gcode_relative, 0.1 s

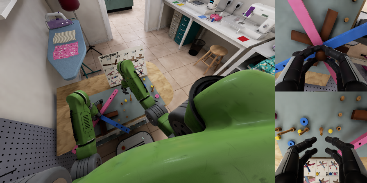R 474 -127 149, 0 0 -100, -2 100 0, 22, tips 18 -19 147, 18 19 146, -18 19 146, -18 -19 146. L 397 157 118, 0 0 -100, -97 -22 0, 0, tips 19 5 146, 18 -8 145, -18 -12 147, -18 13 147. Base. Camera 94 -28 779, 47 -21 -86, -42 -91 0

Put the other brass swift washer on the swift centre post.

T1 G91 G1 X0.0 Y0.0 Z0.0 A0.0 B0.0 C0.0 S22.1
T2 G91 G1 X-0.3 Y-0.3 Z-2.1 A0.0 B0.1 C-0.2 S0.0
